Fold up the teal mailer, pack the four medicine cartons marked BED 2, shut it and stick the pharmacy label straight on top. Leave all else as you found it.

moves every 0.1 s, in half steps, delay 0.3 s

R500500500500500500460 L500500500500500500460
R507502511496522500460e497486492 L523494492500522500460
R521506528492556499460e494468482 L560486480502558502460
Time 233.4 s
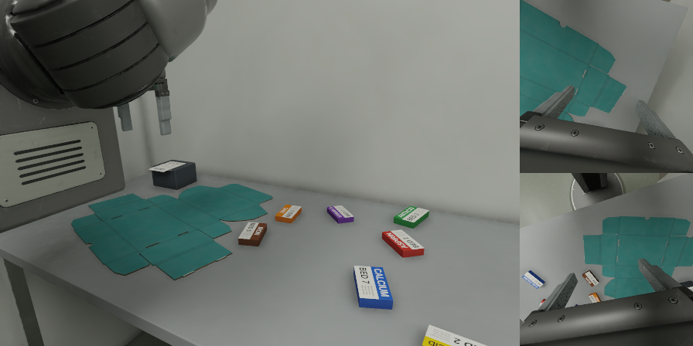C517 R439533426500600500416500555110e497449412 L371558488500600500416500555110e315468491

R532508539490578499460e501482488 L586480472504580502460
R534508543490584499460 L594478469502586502463
R532508543490584499460 L594478469502586502500
R528508546490586499460e511516505 L592480472502588500500
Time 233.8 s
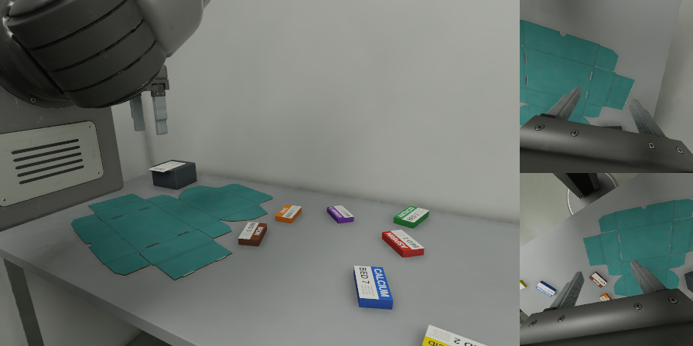C517 R441534430500600496435503576077e497446410 L380557485500600501435499576080e322465493

R526508544490586499460e510510501 L590480472502588500500
R526508544490584501500e514518503 L590478470504586500500
R526508544490584503500 L591476468504586498500e587472484
R528508544492584503500 L592478470502586498500e581476481
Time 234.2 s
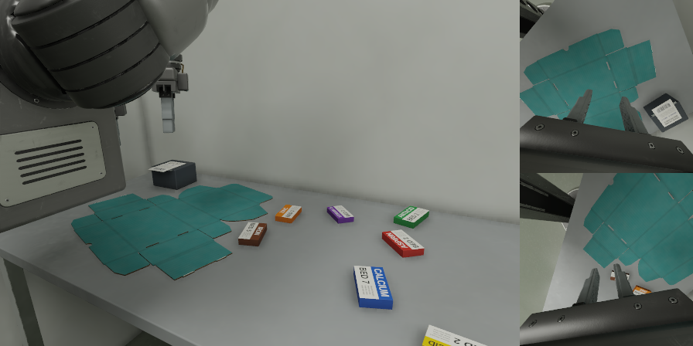C517 R448536440496599489493511599019e499449411 L400552479500600503495497600050e345458495

R526510544492584503500 L592480472502586500500e577482481
R524508544494584505500 L588480472504586498500e574486477
R524508546495584507500 L566484478502566498500e551488481
R526508546497584508500 L529492489
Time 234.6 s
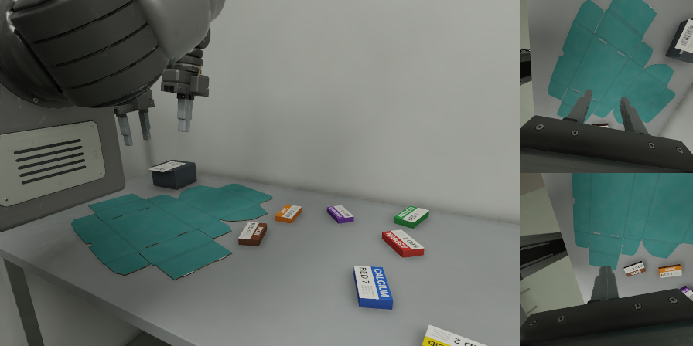C517 R454537449486598487552519583000e503454412 L420547472503600504556495583050e364452492

R524508544497584508500 L506498497500506498500
R524508546499586510500
R524508546501584510500
R528508546501584510500
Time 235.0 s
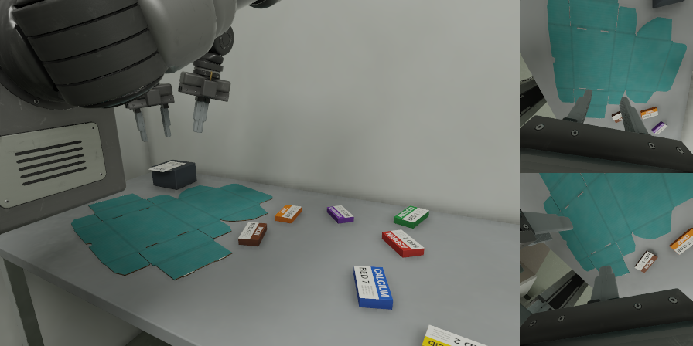C517 R460539459474596496590526535000e511463411 L431545468505600504582494556050e375450489

R530508545501584512500
R530508543501584512500
R528508544501584512500 L498500500
R530508545503584510500
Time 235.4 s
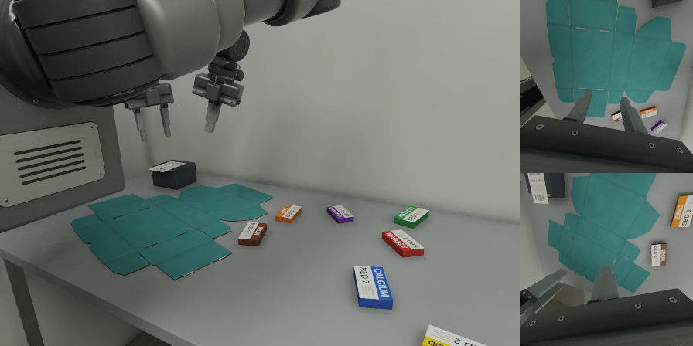C517 R465541469469594513591533475000e519472409 L431545468506600504582493556050e375450489

R523504534503564508500
R511502513500530504500
hold
hold
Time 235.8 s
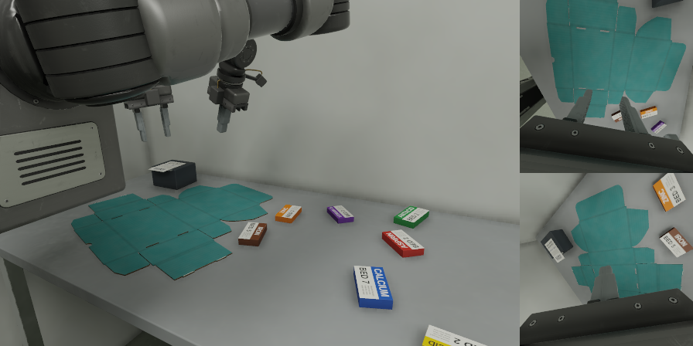C517 R472543479476592532557540428000e523479407 L431545468506600504582493556050e375450489

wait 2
R500502500
R500510500e500504500 L500510500e502510500
R500524500e500518498 L500524500e502526500
R500540500e500536500 L500540500e504540500
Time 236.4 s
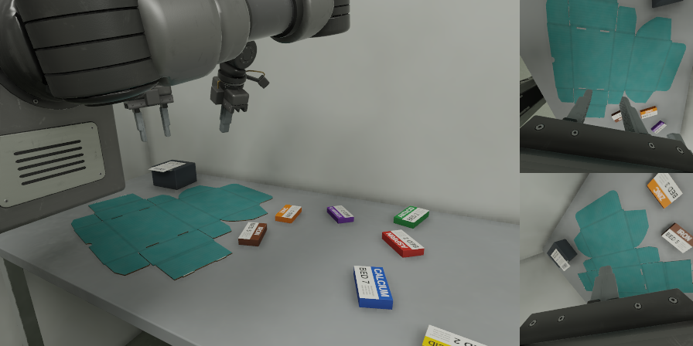C517 R473543480477591533551541424000e524480407 L431545468506600504582493556050e375450489

R500550500e502548500 L500550500e506548501
R500546500e500544500 L500546500e504544502
R500540500e500540500 L500540500e502540500
R500536500e500536500 L500536498e500538498
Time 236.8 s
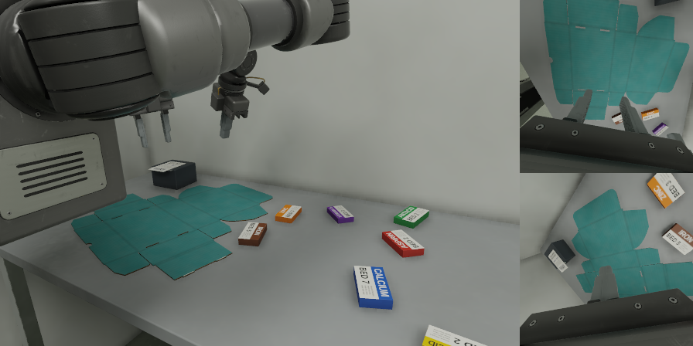C517 R473548480477591533552540425000e524484407 L431550468506600504582493556050e375455489

R498538500e500540500 L500540498e502540500
R500536500e500538500 L500536500e500538500
R500536500e500536500 L500536502e500538500
R500532500e500534498 L500532500e500534498
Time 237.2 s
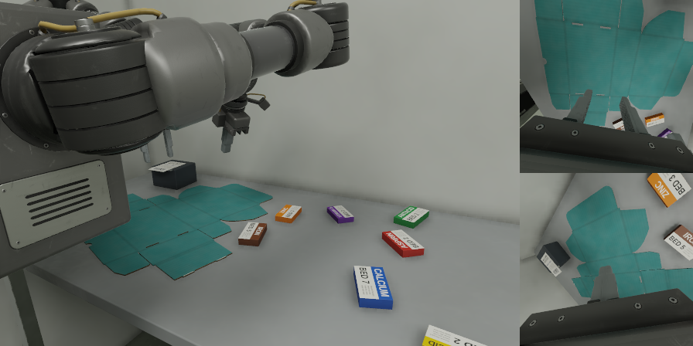C517 R473558480477591533552541425000e524493407 L431559468506600504582493556050e376464489

R500520498e500526498 L498520498e497524494
Le495508494
hold
hold
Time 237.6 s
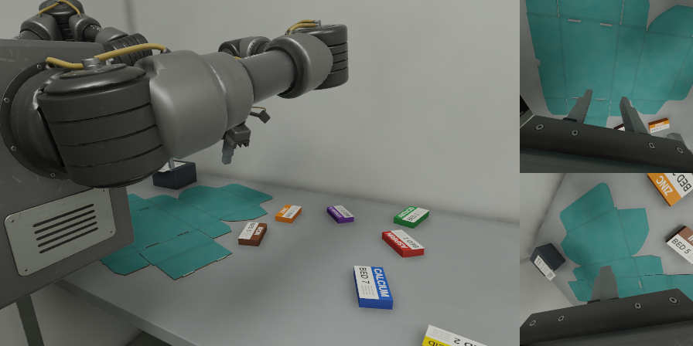C517 R473566480477591533552540425000e524501407 L431568469506600504582493556050e376473489

hold
hold
B499500497
L500500500 B494500487
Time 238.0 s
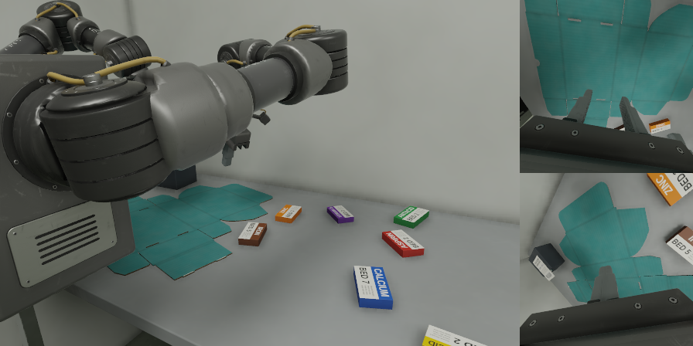C517 R473566480477591533552541425000e524502407 L431568468506600504582493556050e375473489

B488500473
L502498496 B481501459
B476501448
R502498496 B472502438
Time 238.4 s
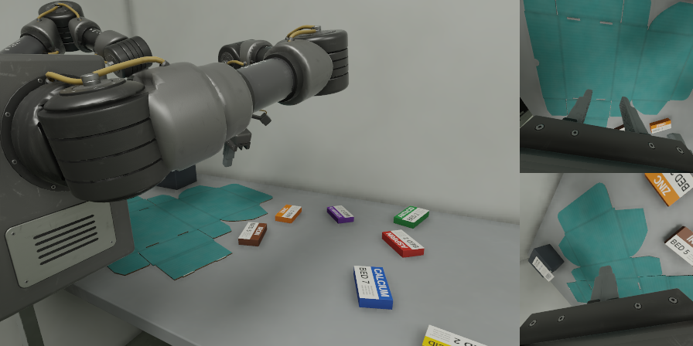C517 R474567478477592533551540424000e524502405 L432568468506600503583493555050e376474488

L500500498 B469502432
R502500498 L500500498 B467502429
R500500498 B466502427
B467502428
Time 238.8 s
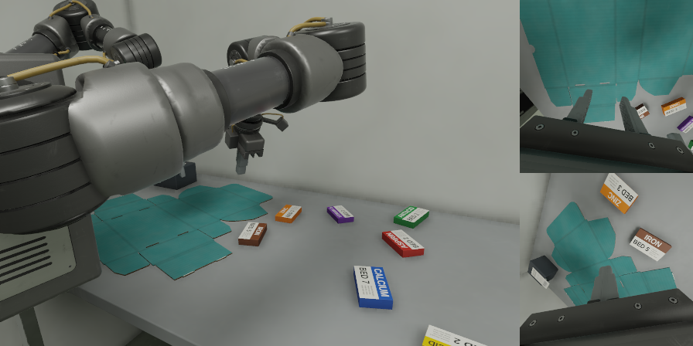C517 R486567457483591537538540417000e523502377 L442568453507600502591493542050e390474482

R498498498500502500500 B469502433
R498500502 B473502440
B477501450
B482501463
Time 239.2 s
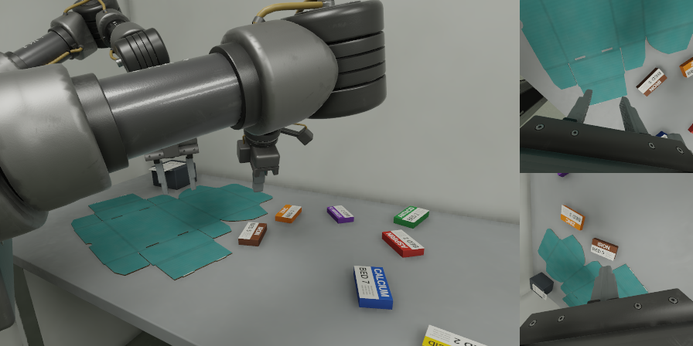C517 R496566423491591540519541411000e515503337 L453568429507600501598493521050e409474469

B489501476
R500502504 L500502504500500500500 B495501488
R501502506500498500500 L500502504 B499500502
B500500515
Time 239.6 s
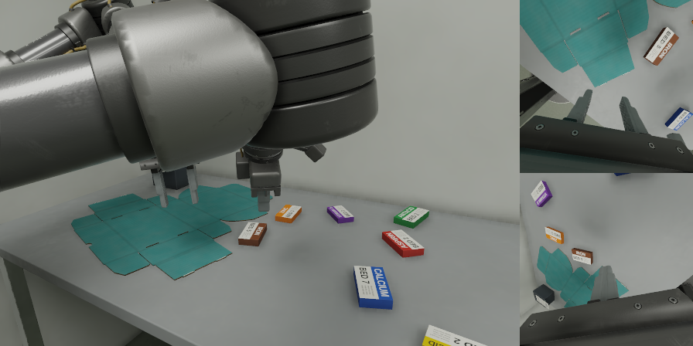C517 R498566399498591541504541409000e504503311 L456568411507600500600493505050e419474458

B500500527
R496498502 L496498502 B500500539
B500500549
R498500502 L498500502 B500500559
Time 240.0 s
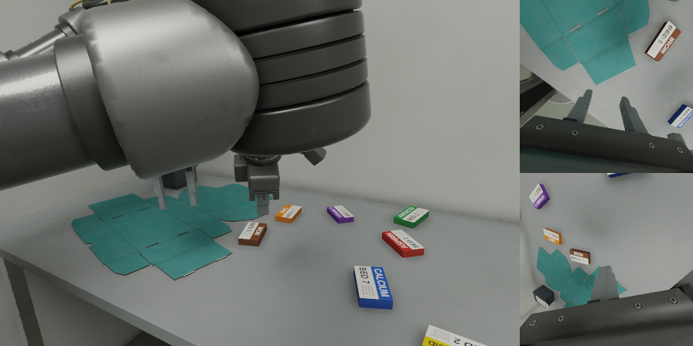C517 R497567399498591541505541409000e503503310 L456568411507600500600493505050e419474457

B500500565
R498500502 B500500571
L498500500 B500500575
B500500575
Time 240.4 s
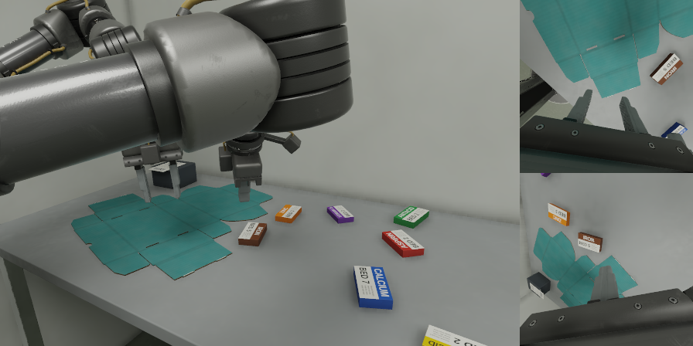C517 R486567417492591540518541410000e505503330 L443568423507600501598493519050e400473463

B500500575
B500500573
B500500568
B500500563
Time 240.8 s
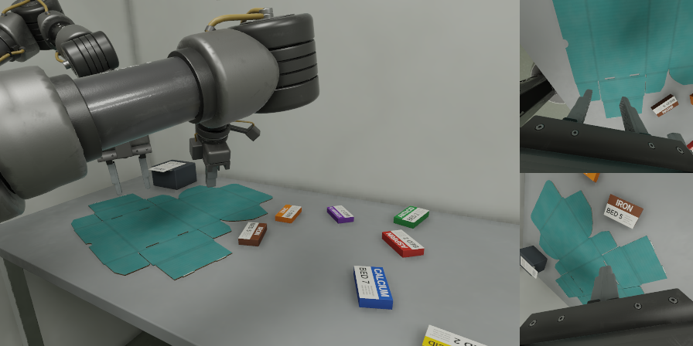C517 R465567441483591537537541417000e502503360 L422568437507600503591493541050e370474467

B500500554
B500500544
R504500498 B500500534
B500500522
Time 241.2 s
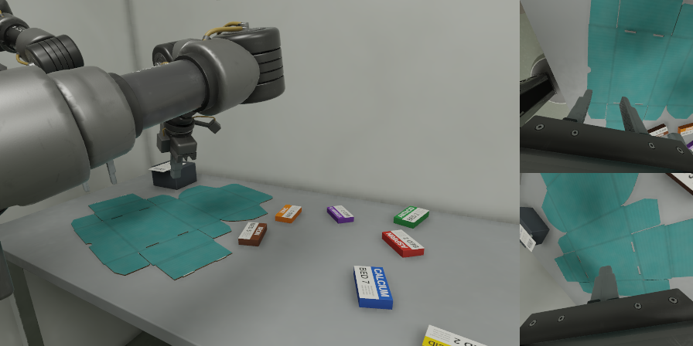C517 R440567459476591533554541426000e494503388 L399568446506600504581493559050e342474464

L504498498 B500500510
R504500498
L504500500
hold
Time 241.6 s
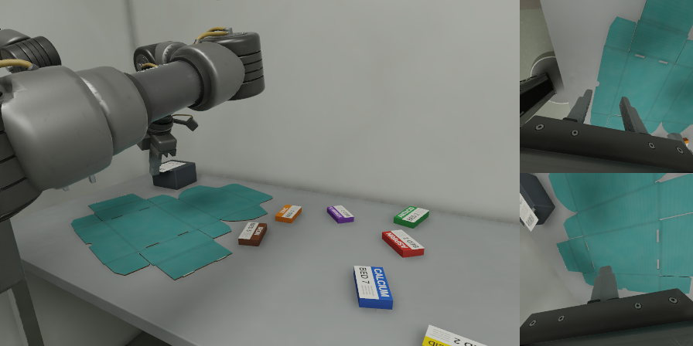C517 R426567466473591530562541433000e487503401 L386568448506600505574493567050e328474460

hold
hold
R498542498 L500522500500500500495
R500584498 L500546500
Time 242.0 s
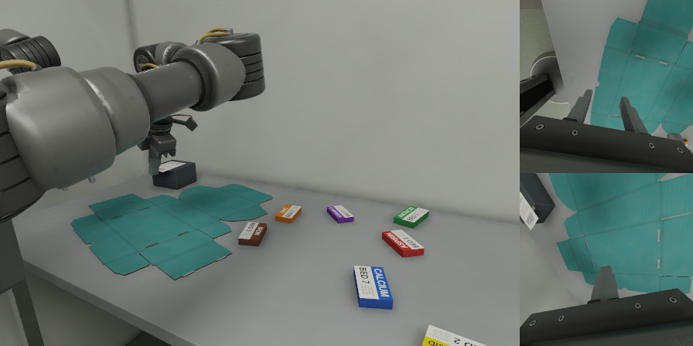C517 R427567465472591530562541433000e488503401 L387568448505600505573493567050e329474460

R500602500 L500556500
R500600500500502500500 L500556500502500498500
R498592498 L498556500
R496580496 L498554498
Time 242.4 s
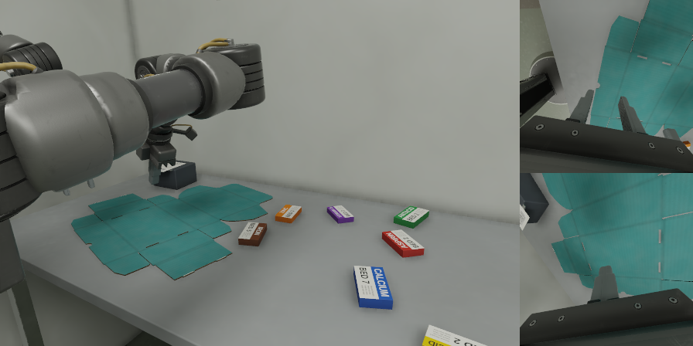C517 R426575465472591530562541433000e488509402 L387573448505600505573493567045e330477462

R498560498 L500554498e517536511
R500538500 L500554500
R500526500 L500554500
R500522498 L500550500502502498500
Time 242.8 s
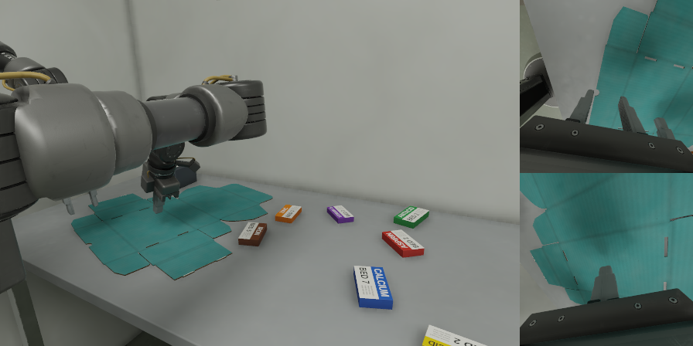C517 R426595465473591530562540432000e488522402 L386585448506600506573492567045e333486465

R500514498 L498530500
L498510500
hold
hold
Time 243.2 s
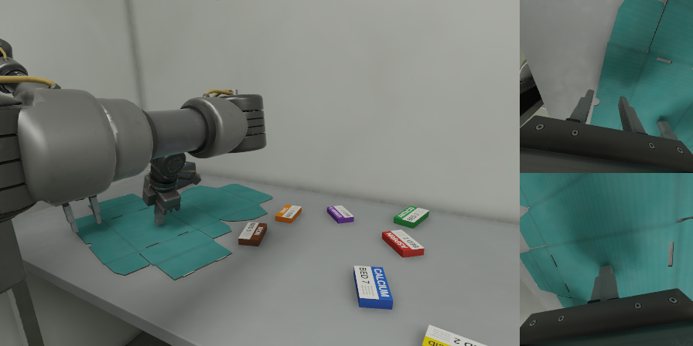C517 R426603465473591530562540432000e488527402 L387597448507600506574491567045e336495468

R500506500
R500510500
hold
R500510500
hold
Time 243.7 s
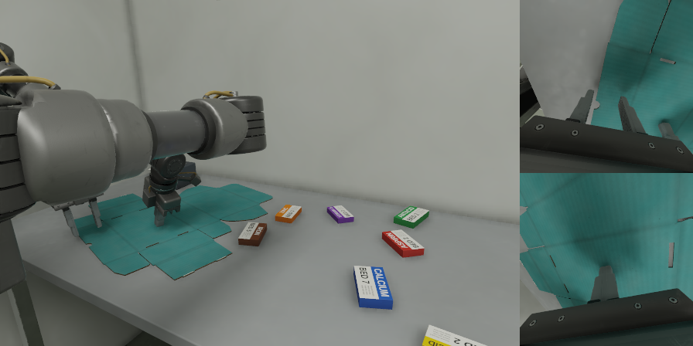C517 R426603465473591530561541432000e488527402 L386598448507600506574491567045e336496468

hold
R500514500 L502512502
R500516500 L504524504
L504530504
L505528506498498500500
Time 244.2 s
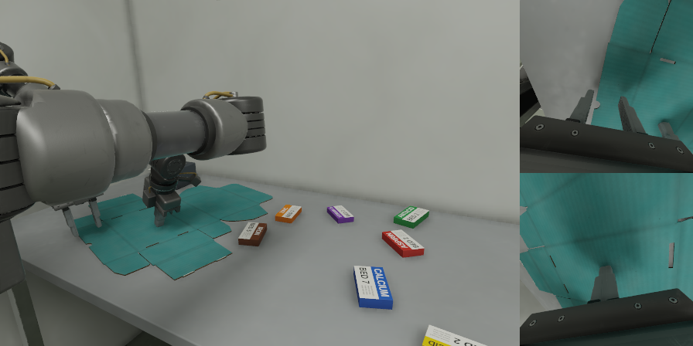C517 R426603465473591530561541433000e488528402 L386598448507600506574490567045e336496468

L505518508
L509506509
L511504511
L511502511
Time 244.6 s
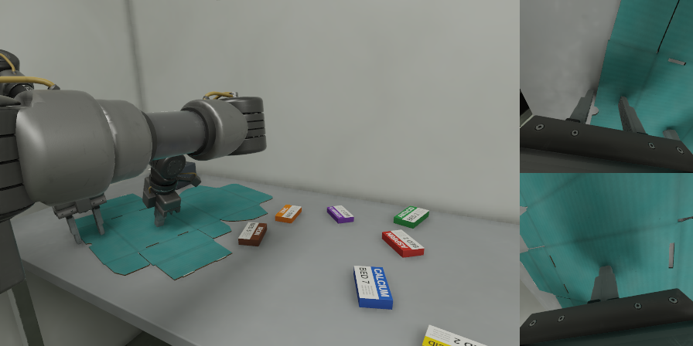C517 R426603465473591531561541433000e488528402 L387604449507600505573491567045e337501469

L509496509502500500500
L507488507
L500486500
L493492495
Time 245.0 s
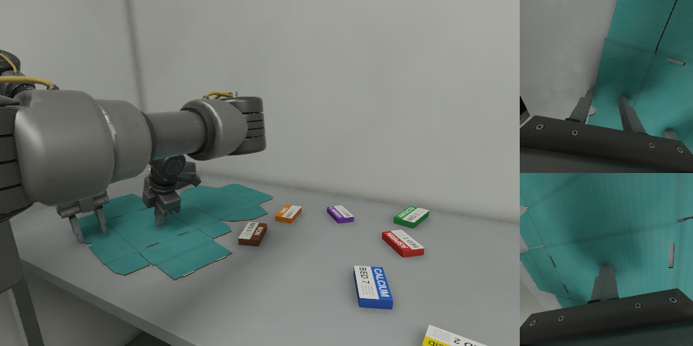C517 R426603465473591531561541433000e488528402 L388604450506600505573492567046e338502469

L493506495
L498518500e502508502
L507514509e508504499
L513504515502500498500
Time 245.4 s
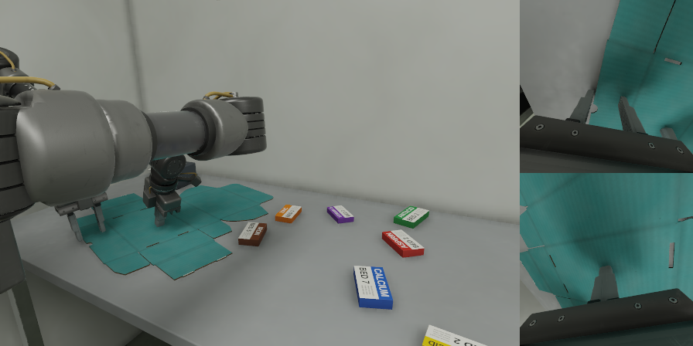C517 R426603465473591531561541433000e488528402 L387602449506600506573491567045e338500469

L511494511509500489500
L511484509518500480500
L511470509522500474500
L513460511522500474500
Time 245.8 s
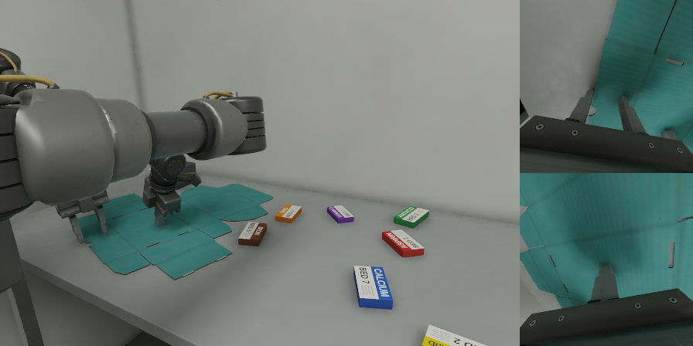C517 R426603465473591531561541433000e488528402 L388604450507600507573490567046e338501469

L520454516514500479500
L530452523503500488500
L541456534489498493500
L542468538480500496500
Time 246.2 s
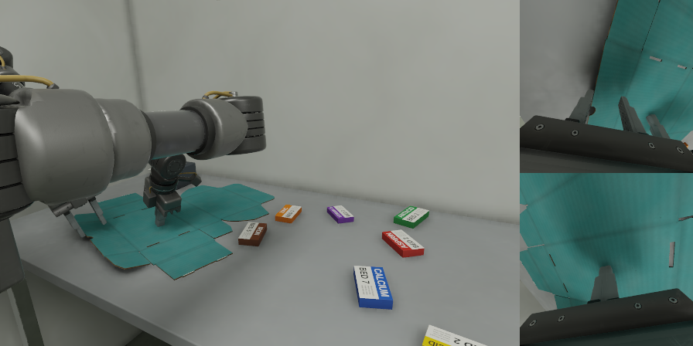C517 R426603465473591531561541432000e488528402 L389598451522595521571470564046e334498469

L542478542477502494500e472500503
L544490544477502494500
L546504546483500489500
L546518542491498485500
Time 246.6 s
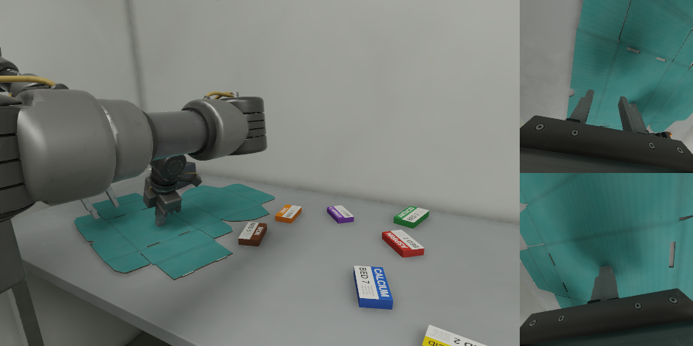C517 R426603465473591531561541432000e488528402 L397589458527596512569472567045e328494469

L531530533501496484500
L512532521509496489500
L482518502509500505500
L454500484502502524500
